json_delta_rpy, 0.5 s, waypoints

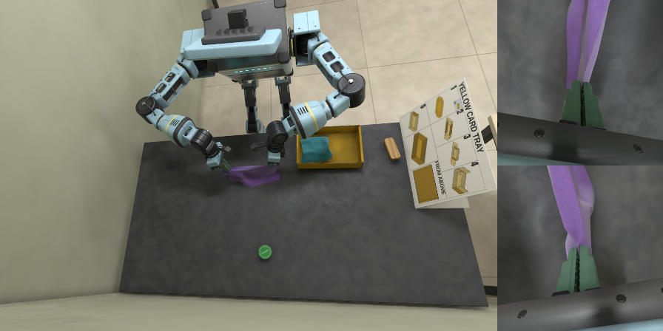R 566 -139 892, 26 25 -93, 96 0 26, 2. L 562 64 893, 26 -24 -94, -96 0 -27, 2. Base. Camera 1005 218 2036, -36 -20 -91, -2 98 -21

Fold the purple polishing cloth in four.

{"right": {"position": {"x": -66.5, "y": 0.4, "z": -48.2}, "rotation": {"roll": -0.1, "pitch": -15.1, "yaw": 0.1}}, "left": {"position": {"x": -65.2, "y": 0.2, "z": -50.1}, "rotation": {"roll": 0.5, "pitch": -15.8, "yaw": -0.1}, "grip": 0.04}, "base": {"forward": 0.0, "left": 0.2, "turn_left": 0.0}}
